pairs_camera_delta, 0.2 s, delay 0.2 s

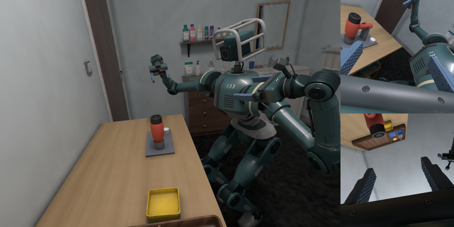R -55 -202 1019, 18 74 -65, 98 -20 5, 77. L 272 -91 617, -54 -10 83, 72 -56 40, 110. Base. Camera 530, -9 -92 -38

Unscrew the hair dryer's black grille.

R: position x=-19 y=+75 z=-51 rotation rx=+8.2 ry=+10.2 rz=-7.9 grip=-5 | L: position x=+0 y=+0 z=+0
